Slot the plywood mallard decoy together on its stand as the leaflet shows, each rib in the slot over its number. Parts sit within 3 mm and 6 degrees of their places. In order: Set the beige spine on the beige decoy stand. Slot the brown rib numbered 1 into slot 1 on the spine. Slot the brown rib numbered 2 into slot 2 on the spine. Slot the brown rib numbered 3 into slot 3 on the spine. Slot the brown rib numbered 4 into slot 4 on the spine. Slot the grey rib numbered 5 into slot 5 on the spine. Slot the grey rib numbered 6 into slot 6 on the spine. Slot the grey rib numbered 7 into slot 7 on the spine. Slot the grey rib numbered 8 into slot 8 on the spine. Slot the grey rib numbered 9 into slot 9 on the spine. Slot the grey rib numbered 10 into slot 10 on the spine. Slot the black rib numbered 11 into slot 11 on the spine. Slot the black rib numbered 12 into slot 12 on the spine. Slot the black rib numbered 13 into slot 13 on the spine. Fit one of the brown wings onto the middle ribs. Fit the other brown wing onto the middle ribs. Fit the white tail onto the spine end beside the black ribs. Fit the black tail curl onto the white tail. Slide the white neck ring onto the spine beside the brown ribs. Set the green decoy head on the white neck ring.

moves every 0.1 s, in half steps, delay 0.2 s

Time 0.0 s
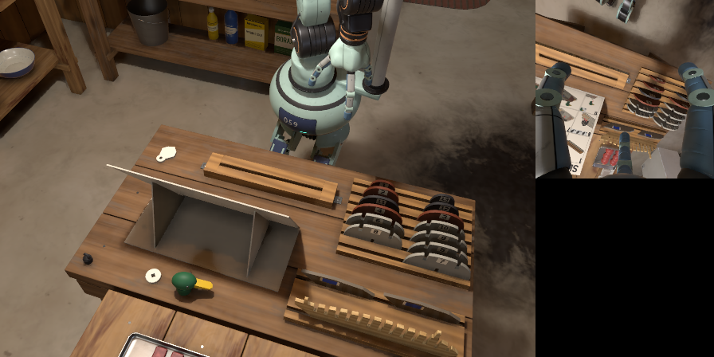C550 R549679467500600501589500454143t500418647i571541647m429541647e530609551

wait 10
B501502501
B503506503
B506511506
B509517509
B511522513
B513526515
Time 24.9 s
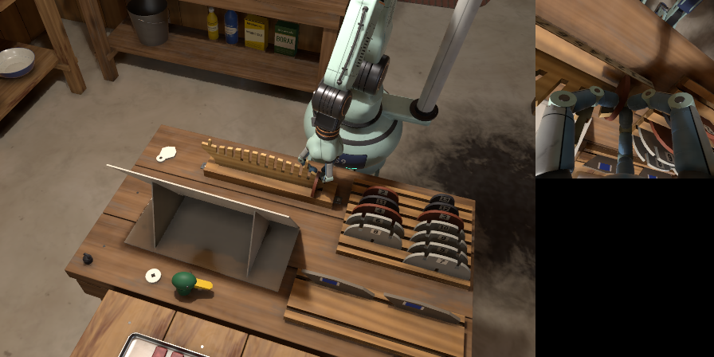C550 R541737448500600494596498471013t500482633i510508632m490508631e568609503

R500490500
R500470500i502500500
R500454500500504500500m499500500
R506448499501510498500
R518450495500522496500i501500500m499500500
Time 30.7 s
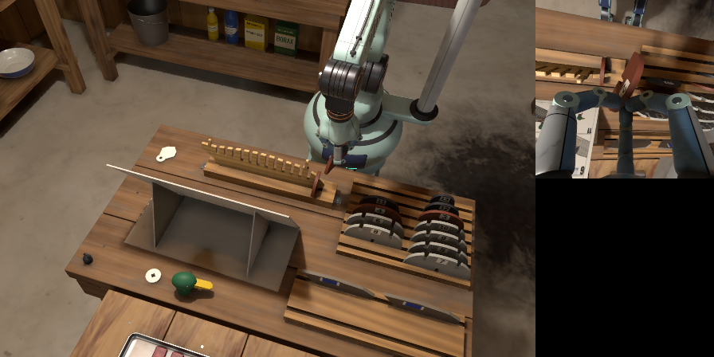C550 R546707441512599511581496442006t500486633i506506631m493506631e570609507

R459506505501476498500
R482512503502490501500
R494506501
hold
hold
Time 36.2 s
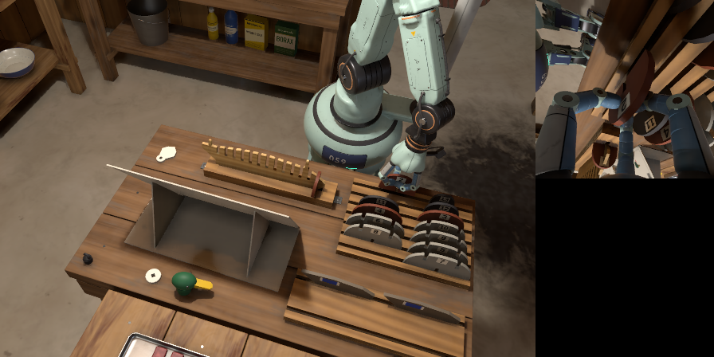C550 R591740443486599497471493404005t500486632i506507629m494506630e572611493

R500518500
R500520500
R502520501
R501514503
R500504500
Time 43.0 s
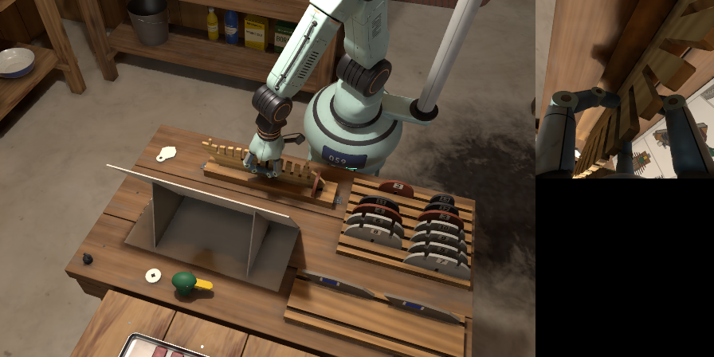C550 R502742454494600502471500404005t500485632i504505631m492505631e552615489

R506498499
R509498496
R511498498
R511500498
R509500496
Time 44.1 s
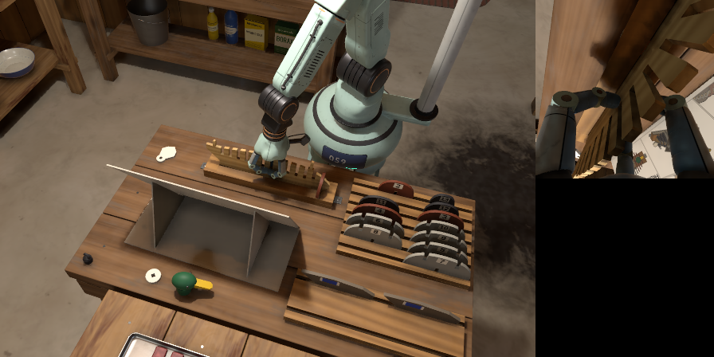C550 R505741453493600500471498404004t500486632i504505632m493505631e554614490

R500504500498500496500
R497506501
R497506501499500497500
R497504501499500497500
R499504502499500497500
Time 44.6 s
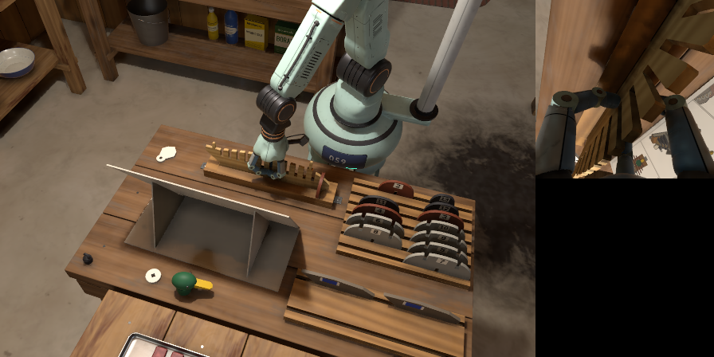C550 R505743453495600499471498404004t500486632i504505632m493505631e553615489

R500504500499500497500
R500502500
hold
hold
Rt500507496i491493492m509494493
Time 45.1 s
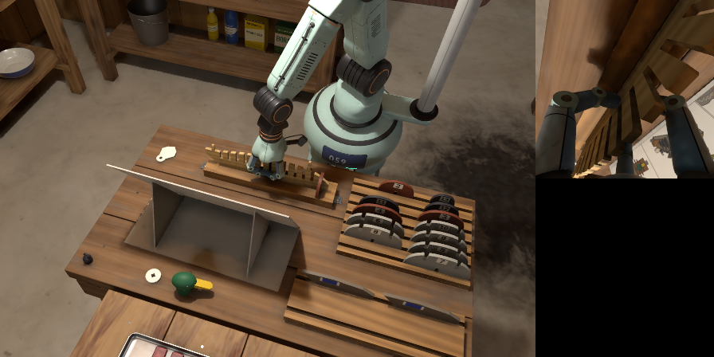C550 R505744453498600498471498404004t500486632i504505631m493505631e552615488

Rt500499500i499500500m501500500
Rt500498500i502501500m498501500
Rt500496500i504502500m496502500
Rt500492500i511506500m492504500
Ri511504500
Rt500499500m494503501
Rm497501501
R500488500i502500501
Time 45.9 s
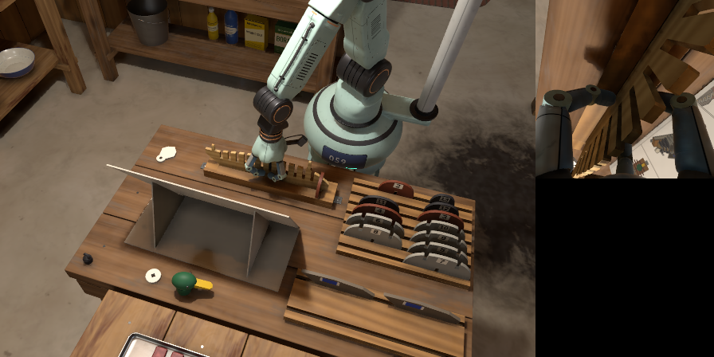C550 R505744453498600498471498404021t500478632i513510632m486509631e552615488

R500468500
R500452500
R500444500t500500501
R500442500
R501442498
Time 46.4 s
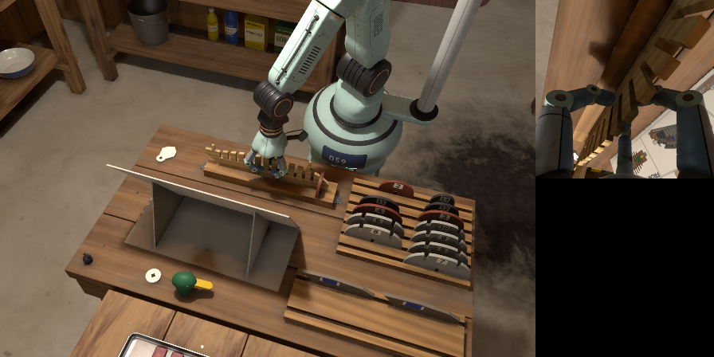C550 R505738453497600498471498404024t500480632i517510633m483510632e555613491

R514446497
R539450494
R569458489499500497500t500502499i498499499m501499500
R597468486500500493500t500504498i495497497m505497498
R613480482499500490500t500502499i498499499m502499499
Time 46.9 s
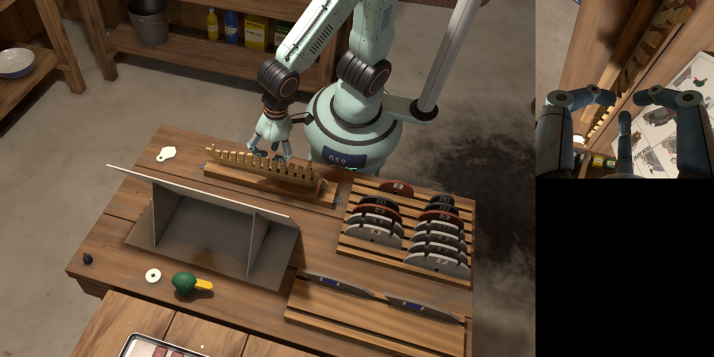C550 R509722453497600498471497404024t500480633i517510633m483510632e565610500

R619492481498500489500t500504498i495497497m505497497
R622502483498500489500t500500501i502501501m498501501
R622508483498500489500t500499501i502501502m498501502
R621514482497500486500
R620518484497500486500
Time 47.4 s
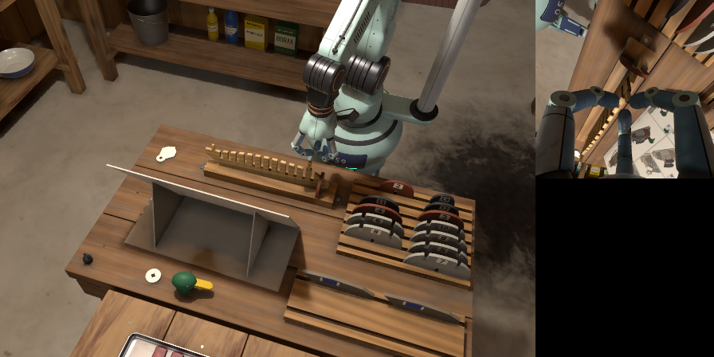C550 R539718449503600497471498404015t500484631i513508630m487507630e574608513

R618524485499500487500
R620528486499500487500
R616532489498500489500
R604534490498500492500
R583534493
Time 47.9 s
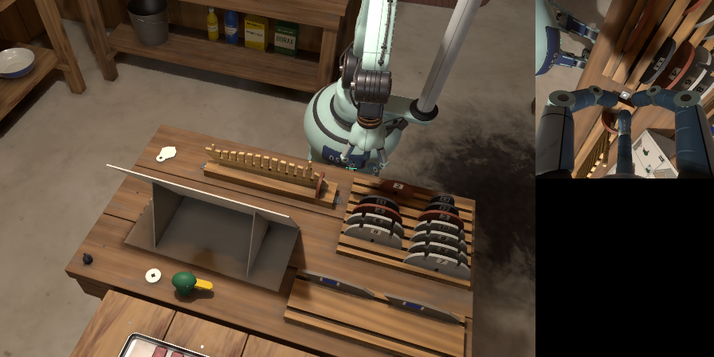C550 R571723445512599496470500404020t500482632i516509633m485509633e570608516

R553530496499500494500
R525522497
hold
R502502501
hold
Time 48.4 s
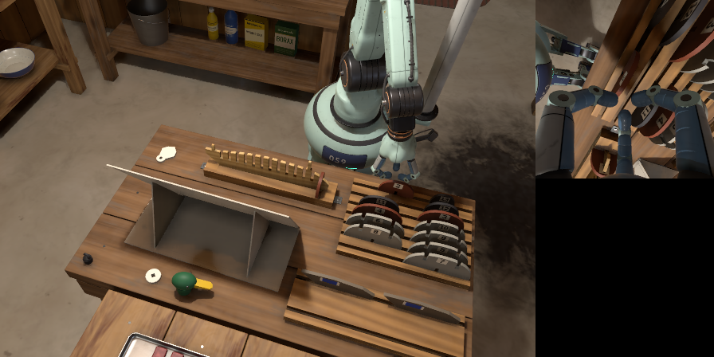C550 R590731443515599496470500404020t500482632i516509633m485509633e567609507

hold
R502520501
R504540500498498499500
R503544499
R500534500t500505500i495497500m504498500
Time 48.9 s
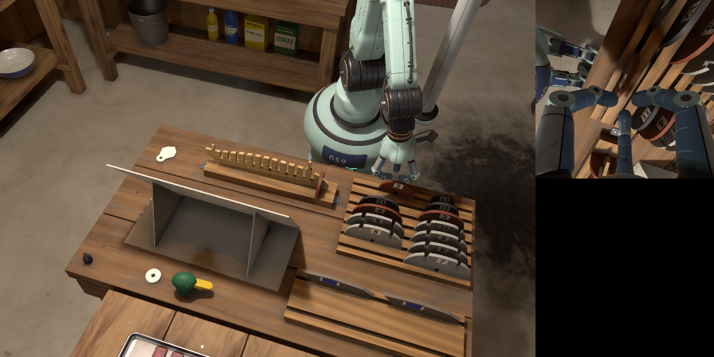C550 R590733444516599495470500404020t500482632i516509633m485509633e568609506

R499520502
Rt500505500m504497500
Rt500499500i495497500m504497500
Rt500501499i497498498m502499498
Rt500504497i494496495m505497495
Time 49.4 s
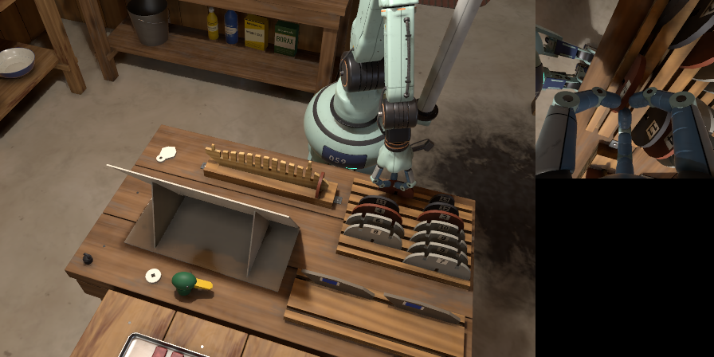C550 R591740444517598495471500404013t500486633i512507633m488507633e569610499

Rt500508495i492495492m508495493
Rt500508495i493494493
Rt500509495i495493495m506494496
Ri496493496m504494497
hold
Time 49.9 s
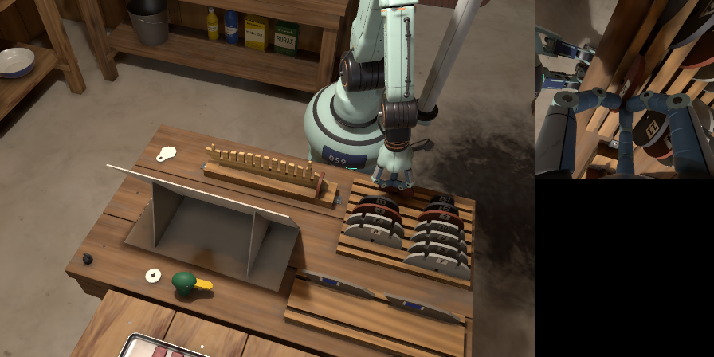C550 R591740444517598495471500404006t500486632i507506630m493506630e569610499

hold
hold
Rt500509494i496492495m503493496
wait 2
R500498500i497492496m503492497
R500482500
R498462499500498500500
R486442500499484502500
R471430501501466503500
R453430499500452504500
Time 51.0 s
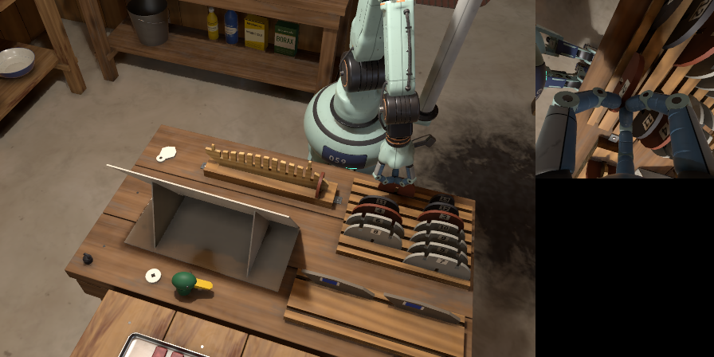C550 R590734443517598495473499404006t500486632i507506631m493506631e568609503

R438438496500442504500t500509493i498491496m501492496
R431448496500436504500
R429456495501434503500
R429464495501436503500
R428468497501436503500
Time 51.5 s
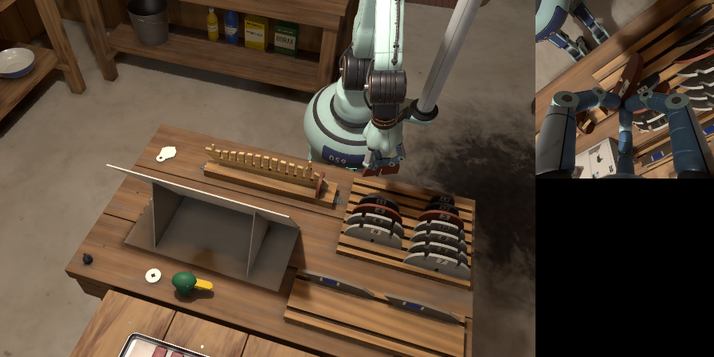C550 R575717443515599501523497403006t500486632i507505631m493506631e569608515

R430472498502434501500t500510493i499492496m500492497
R427474496502434501500
R419478496501436498500
R414480497501436498500
R414484497501442498500
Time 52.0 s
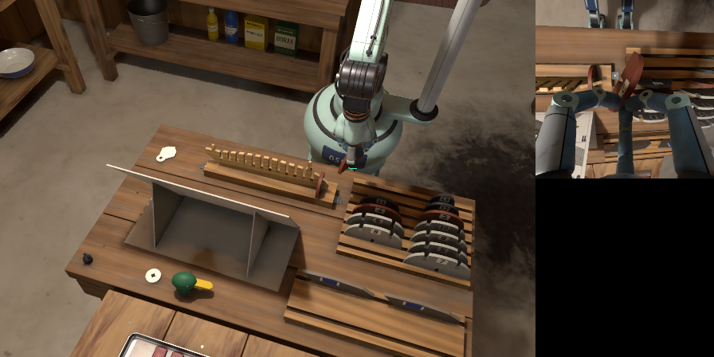C550 R556709442513599509574497433006t500486632i507505631m493505631e571608512

R417490497501450498500
R440504497503468499500
R466512497502482501500
R487510499
hold
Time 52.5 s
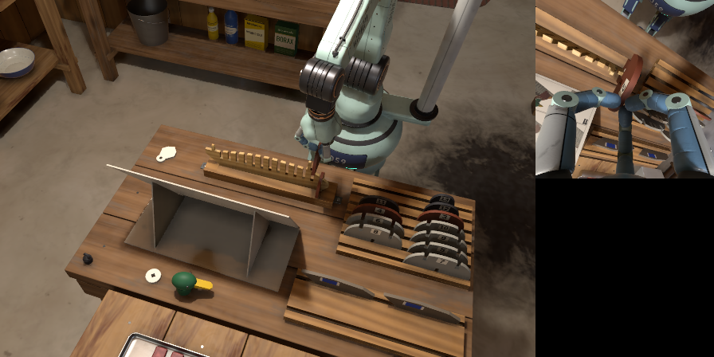C550 R536707442511598515595494469006t500486632i507505631m493505631e568609503

hold
hold
R500502500504500500500
R500502500507500500500
R501500498507500500500t500511492i499492497m500492498
R503500499507500500500
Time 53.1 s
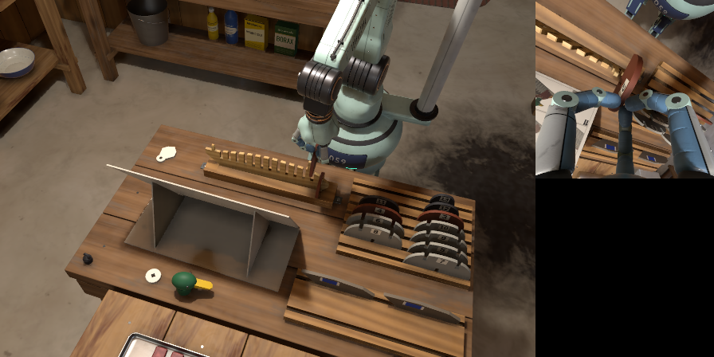C550 R535708442510598516596495471006t500486632i507505631m493505631e567610501

R503504499506500502500
R500508500506500502500
R500518500
R500526500
R500534500
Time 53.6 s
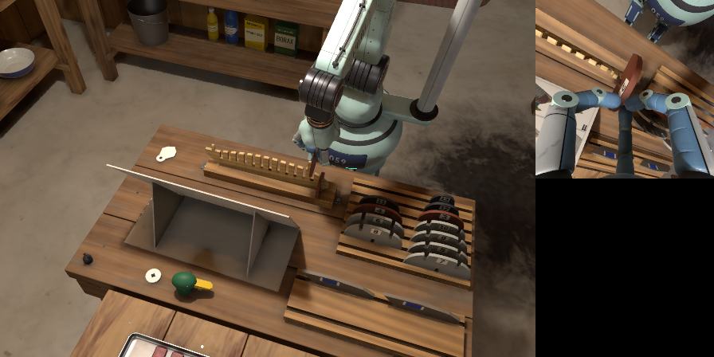C550 R536708442509597522596498471006t500486632i507505632m493505631e566610498

R500542500
R500546500
R500544500
R500544500
R500544500
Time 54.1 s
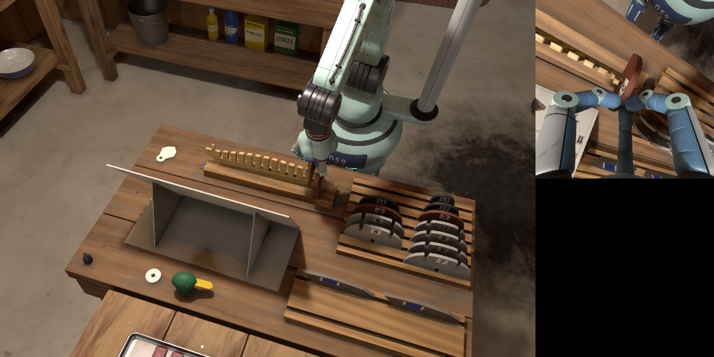C550 R536718442509597523596498471006t500486632i507505632m493505631e563612493

R500542500
R500538500
R500530500
R502522501t500509495i493495493m507495494
R502512501
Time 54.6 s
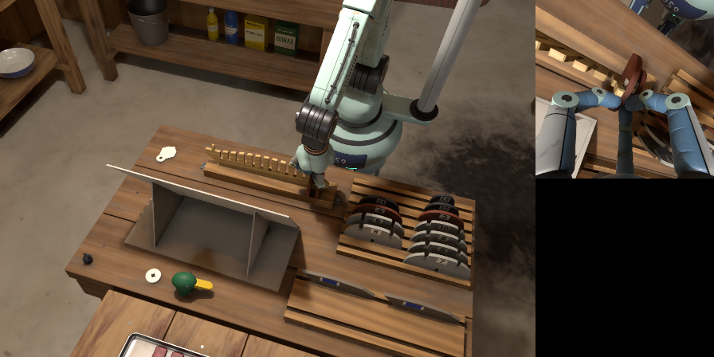C550 R536730442509597523596498471006t500486632i507505632m493505631e560614487

R500504500
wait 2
Rt500504498i497497497m503497497
Rt500499500i499500500m501500500
Rt500498500i502501500m498501500
Rt500496500i504502500m496502500
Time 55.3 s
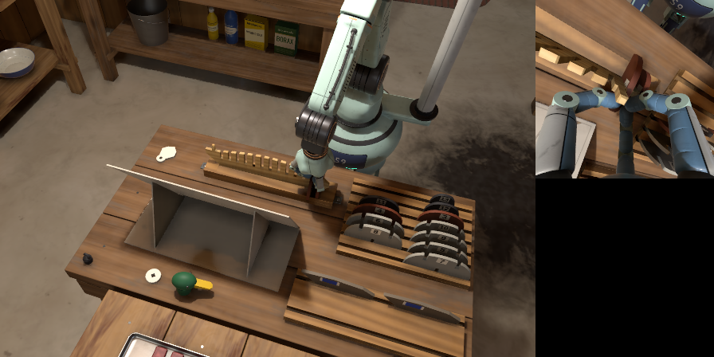C550 R535733442509597523596498471005t500486632i506506631m494506631e560615485

Rt500496500i504502500m496502500
Ri504502500m496502500
Rt500500501i504502501m496502501
Rt500501500i504501501m496501501
R500488500t500501500m497500501
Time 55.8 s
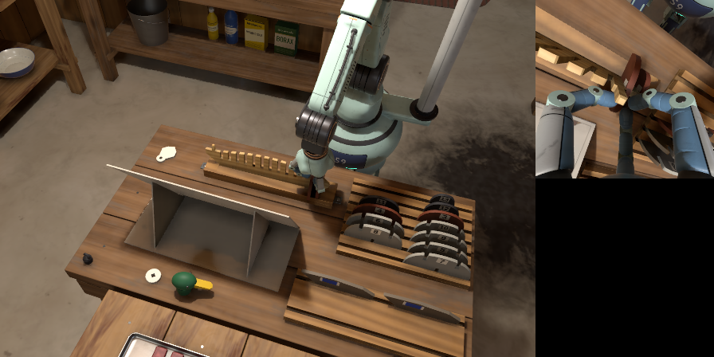C550 R536733442509597523596498471014t500482632i511508631m490508631e560615485

R500468500i502500501m498500501
R503454499500502500500
R506450499500506500500m499500501
R524450492498514499500t500499500i501500500
R554452482497528498500m499500500
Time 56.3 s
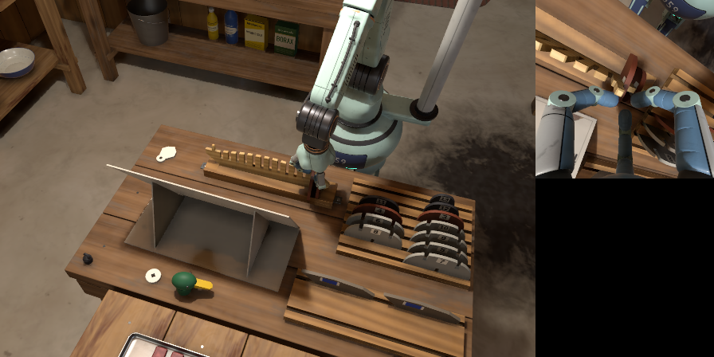C550 R536727442509597522595498470019t500482632i514509632m486509632e561613489

R581458478497542498500
R597470471497552498500
R602482470496560495500
R599494471496564491500
R595504470498564489500
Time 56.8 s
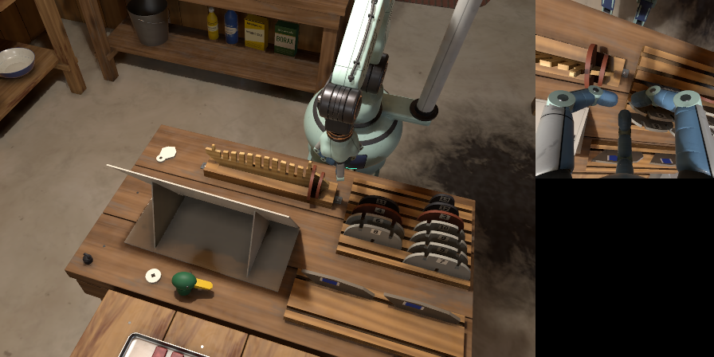C550 R552715437515598516582497443020t500482632i515509632m485509632e567610498

R591512473500566488500
R590520474501564487500
R593526474502564485500
R594532472504562483500
R597536471506562483500
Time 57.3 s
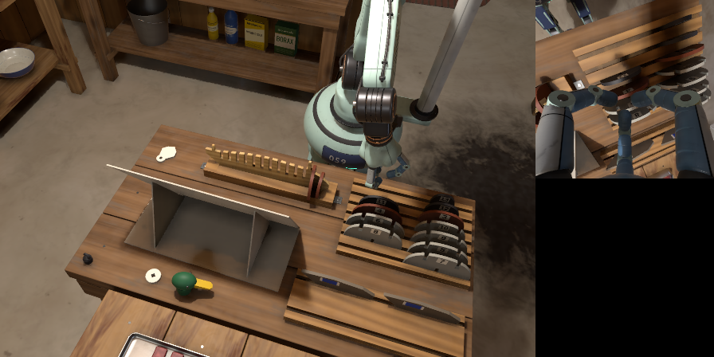C550 R578717429528596503535492407020t500481632i515509632m485509632e568610500

R595540470507558481500
R594544472506550483500
R573542478504536486500
R547536485502522489500
R523524493502512494500
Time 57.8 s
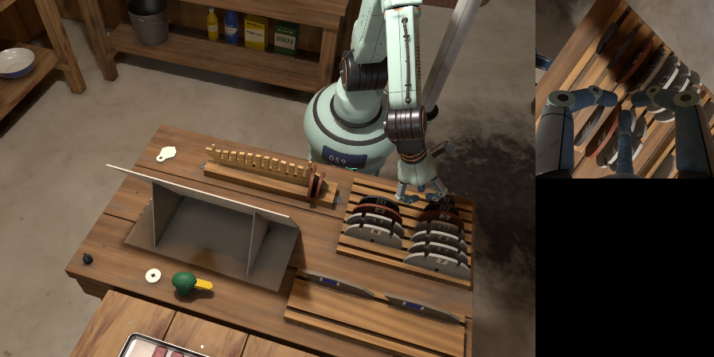C550 R604726421539592491482498402020t500481632i515509632m485509632e569612492

hold
hold
hold
R500522500
R501542498
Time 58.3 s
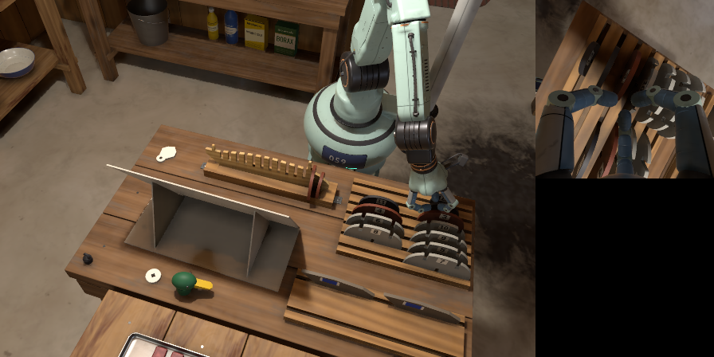C550 R611731419542590488471501404020t500481632i515509632m485509632e571613486

R501546498
R500538500497500501500t500505500i496498500m504498500
R499522502
Rt500505500i496498500m504498500
Rt500499500i496497500m504497500
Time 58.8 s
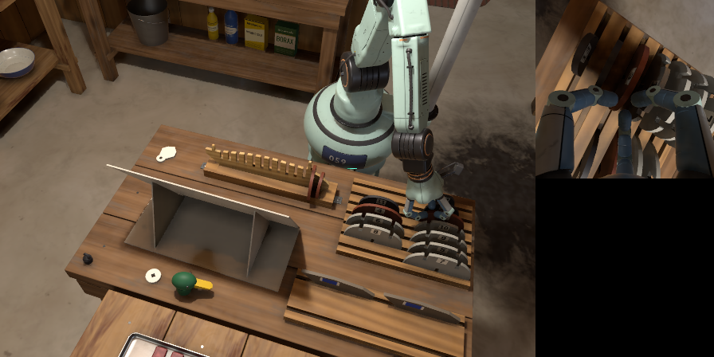C550 R611740419542590487471500404019t500483632i515509633m485509632e572616480

Ri496497500m500499500
Rt500499500i495497500m499500500
Rt500503498i498499498m502499498
Rt500507496i496497495m507496495
Rt500509495i493494492m511494493
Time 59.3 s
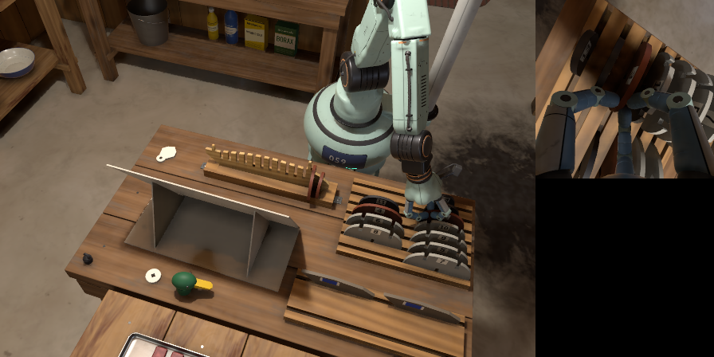C550 R611741419542590487471499404011t500484633i509506633m489506633e572616479

hold
Rt500508496m506494496
Rm504493496
R500496500i494493495
R500480500t500508495
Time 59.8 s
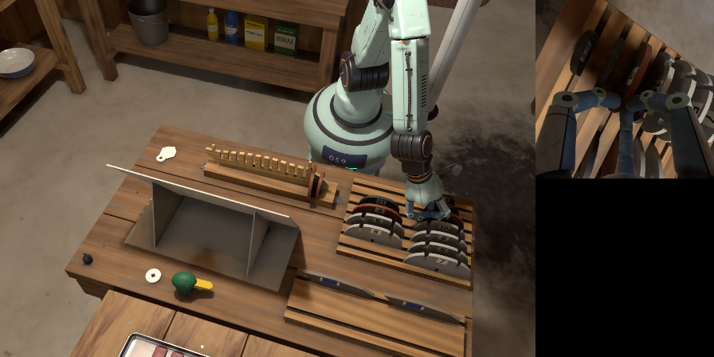C550 R611741419542590487471499404005t500486632i507506631m494506630e572616479

R498462499500498500500
R486444500501490503500
R467434503500478504500i495492494m504492495
R437430505499466509500
R414430509498454511500
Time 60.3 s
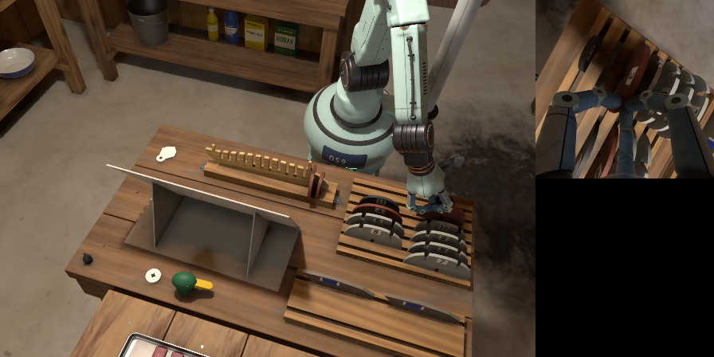C550 R609731419541590489476499403005t500486632i506506631m494506631e571614485

R403440514500446512500
R399448517500440512500
R398456518501438510500i496492495m503492496
R403464519503438507500
R403470521502438504500
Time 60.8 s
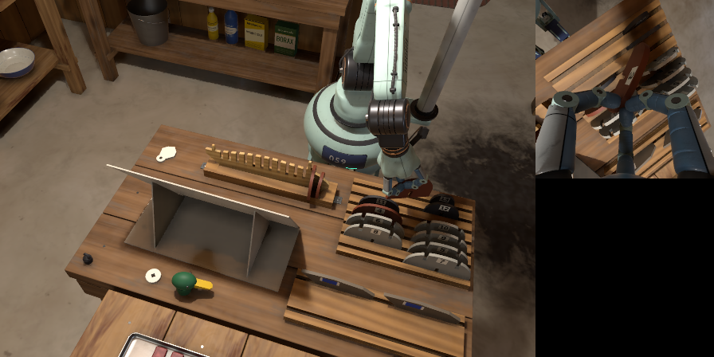C550 R585715423535594504523496403005t500486632i506506631m494506631e568611494

R405474522503438502500
R401478525506438499500
R397482527507438497500
R392486531508440495500t500509494i497492495m502491496
R389492533509444494500
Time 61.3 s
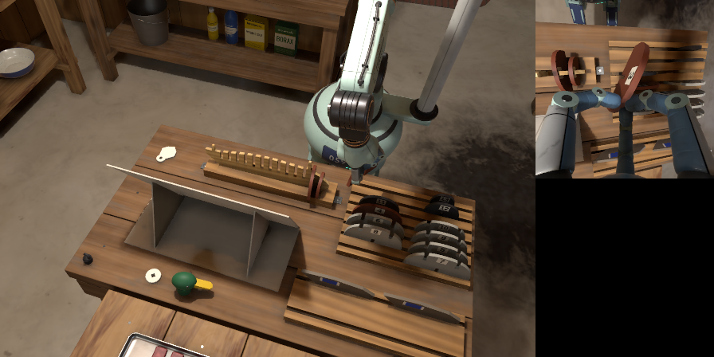C550 R558707429526593524572497431005t500486632i507505631m494505631e565612491

R396500533509452494500
R410510530506462494500
R437516521505476496500
R466520512504486498500
R485514505i498491496m501491497
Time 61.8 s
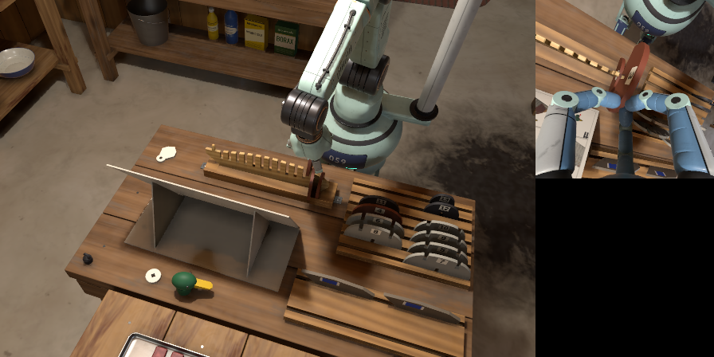C550 R531706438519590538594494467005t500485632i507505631m494505631e558615484

hold
hold
hold
R503502499503502502500
R503504499506504502500
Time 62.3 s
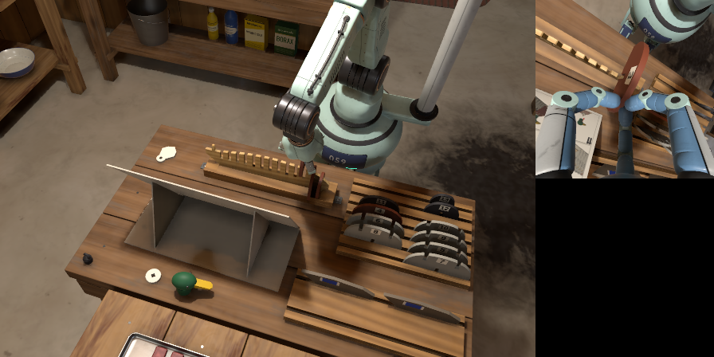C550 R528709439518590540595494471005t500485632i507505632m494505631e556616482

R501508498
R501512498504502500500
R502520501
R500528500
R500536500
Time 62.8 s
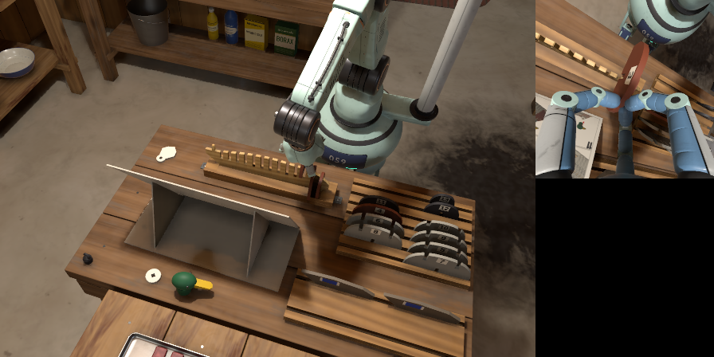C550 R529711439518588544595497469005t500485632i507505632m494505631e556617480

R500542500
R500544500
R500544500
R500544500
R500542500
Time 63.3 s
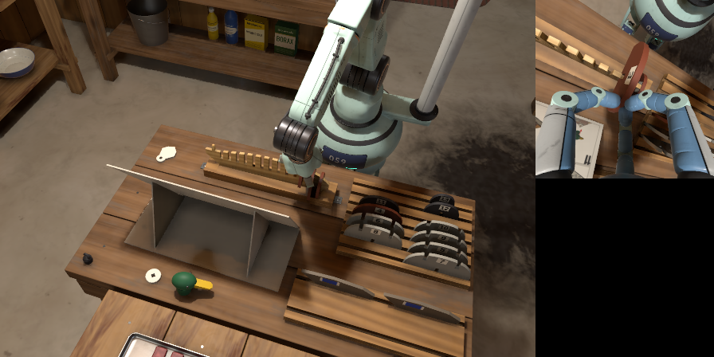C550 R529722439518588544595497468005t500485632i507505632m494505631e554620476

R500540500
R500538500
R500530500
R500522500
R500512500
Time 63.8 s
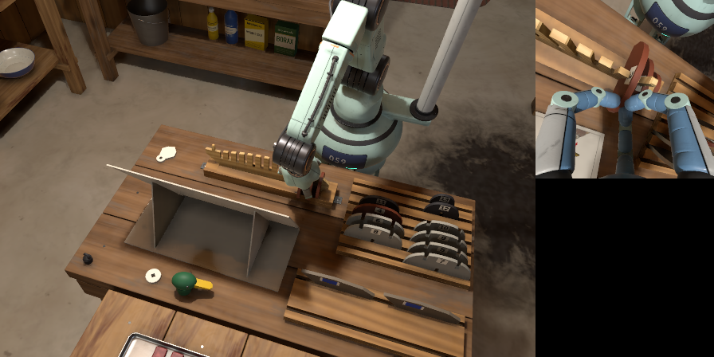C550 R529733439518588544595497468005t500485632i507505632m494505631e551624471

hold
hold
Rt500505497i499496498m501497499
Rt500501500i499500500m501500500
Rt500498500i502501500m498501500
Rt500495500i504502500m496502500
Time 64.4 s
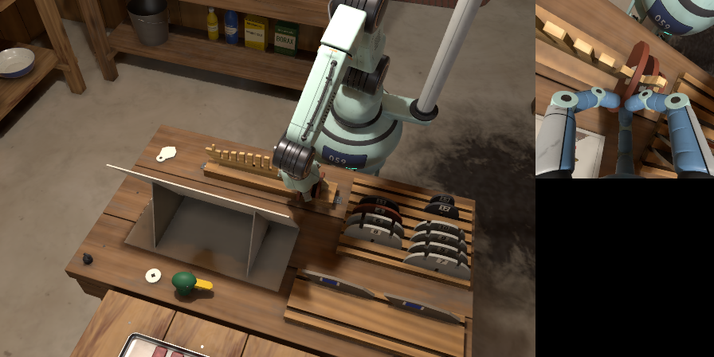C550 R529735439518588544595497469005t500485632i507505632m494505631e550624470

Rm496502500
Rt500497500
Rt500501500i505502500m495502501
Rt500502500i504502501
R500488500m496501501
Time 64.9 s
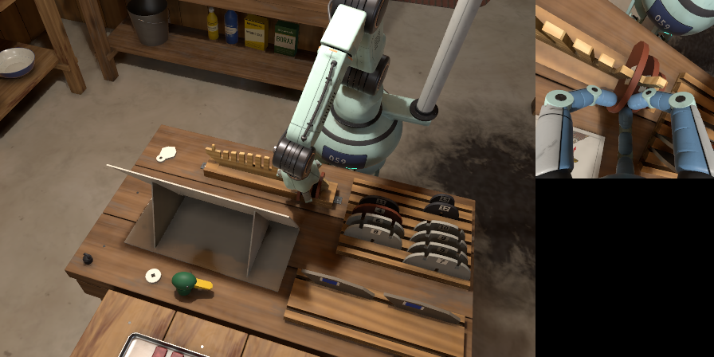C550 R529735439518588544595497468015t500480632i511507632m490507631e550624470

R500466500i502501501
R503452499499504502500
R508448498500508504500
R525450490498520511500i501500500m499500500
R551456480494538520500
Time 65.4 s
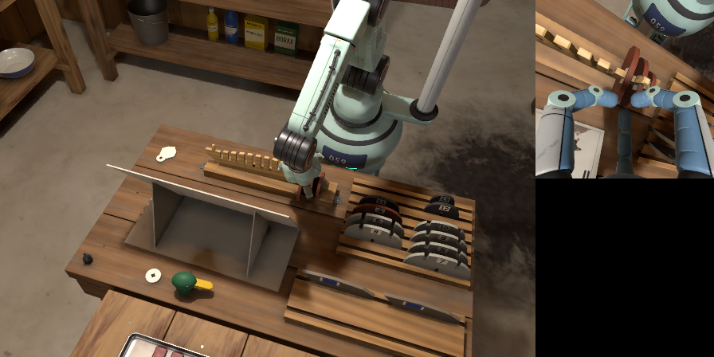C550 R529727439518589543594497467019t500482632i515509633m485509632e552622473

R568468475493552526500
R571478474492558528500
R567488476490560527500
R566496475488562526500
R566502475488564523500
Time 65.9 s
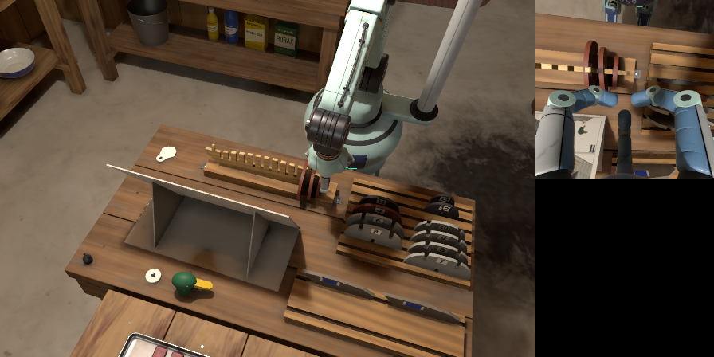C550 R544718433513594531571513431020t500482632i515509633m485509632e561615483

R564508477487564520500
R563514479485564516500
R564518477483564515500
R568522475484564514500
R575526472484562511500
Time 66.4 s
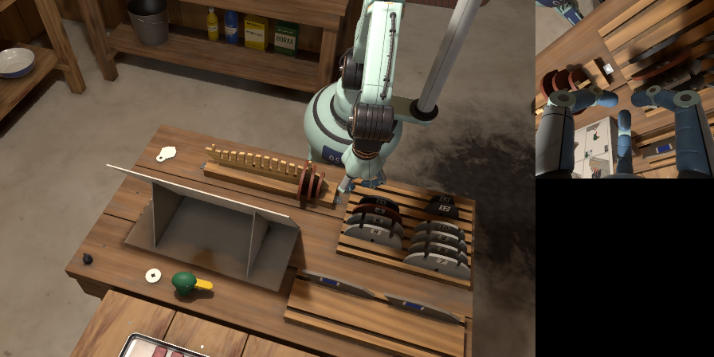C550 R562720426505599514517513402020t500482632i516509633m485509632e566612490

R566530475484552506500
R544528483489534502500
R523520491494518501500
hold
R502504501
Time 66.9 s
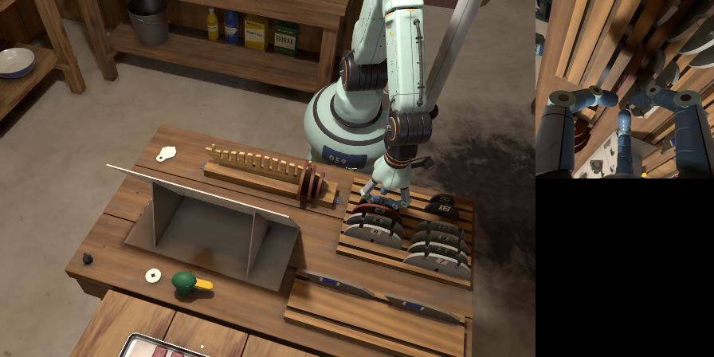C550 R577727420500600501472501404020t500482632i516509633m485509632e569612489

hold
R500500500
R498510499
R498532499
R498544499
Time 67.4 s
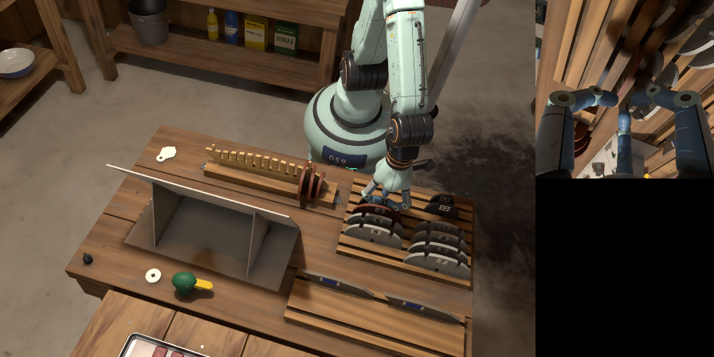C550 R578728420500600500471500404020t500482632i516509633m485509632e569613488

R500540500
R499528502t500505500i496498500m504498500
hold
R500502500t500505500i495498500m504498500
Rt500499500i499500500m501500500
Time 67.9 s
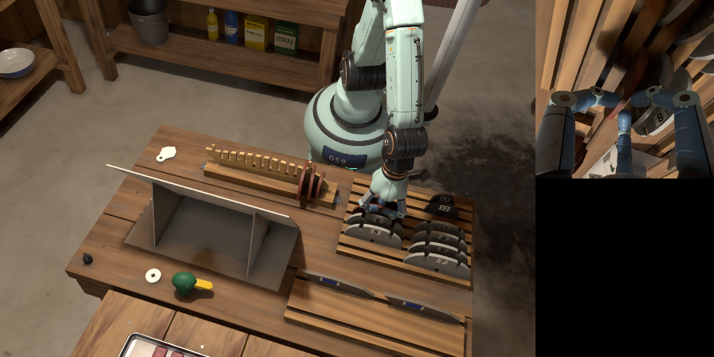C550 R578738420500600500471500404016t500485632i514508633m486508632e570615483

Rt500502498i496497497m503498497
Rt500505496i493495494m507495494
Rt500508495i491493493m509494493
Ri493495494
Rt500509495i495494495m505495496
Ri495494496
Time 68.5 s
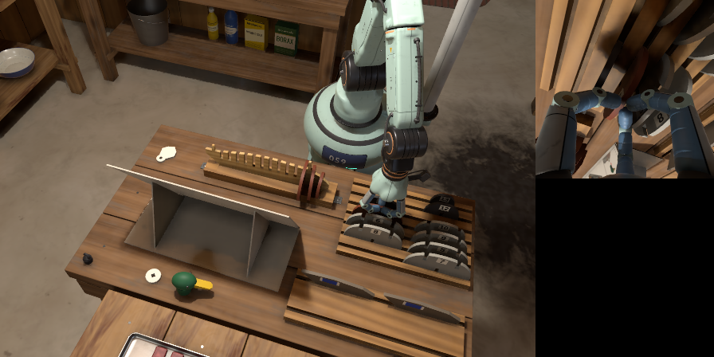C550 R578738420500600500471500404007t500486632i508506630m492506630e570615482

Rm504494497
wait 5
R500490500
R500472500t500509494i496493495m504493496
R494448501500494500500
R486426500500486500500
